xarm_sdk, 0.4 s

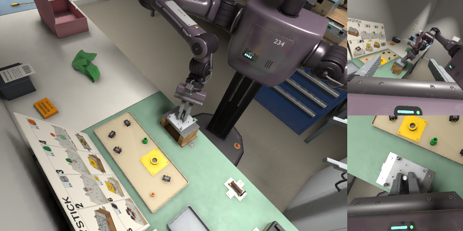R 456 -123 103, 45 11 -88, 25 -97 0, 13. L 432 287 344, 20 -98 -7, -93 -21 28, 110. Base. Camera 927 40 756, -55 -24 -80, -56 81 15
right.set_servo_cartesian([456.1, -122.8, 102.7, 179.9, -27.8, 14.4])
right.set_gripper_position(104)
left.set_servo_cartesian([432.4, 286.6, 343.6, 103.7, -73.0, -1.5])
left.set_gripper_position(850)
base.move(0.0, 0.0, 0.0)

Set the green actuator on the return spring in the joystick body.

right.set_servo_cartesian([456.7, -122.7, 112.9, 179.9, -27.8, 14.4])
right.set_gripper_position(212)
left.set_servo_cartesian([432.3, 286.5, 343.7, 103.9, -73.1, -1.7])
base.move(0.1, 0.1, 0.0)
